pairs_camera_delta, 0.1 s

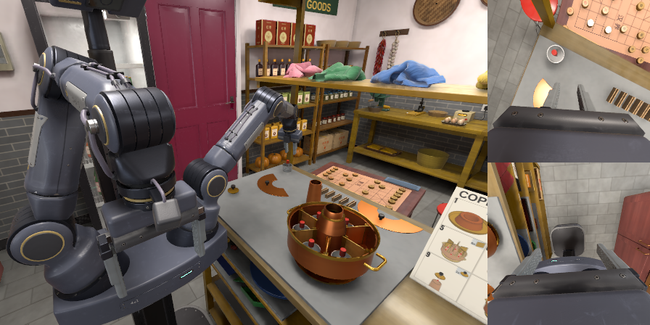R -122 156 362, 1 92 40, -79 25 -56, 110. L 245 -60 1241, 15 80 58, 83 22 -51, 34. Base. Camera 1458, -1 -92 -40

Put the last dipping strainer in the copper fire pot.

R: position x=+0 y=+0 z=+0 | L: position x=+6 y=-7 z=+57 rotation rx=+1.2 ry=-5.7 rz=-3.7 | base forward=+0 left=+0 turn_left=+0.0
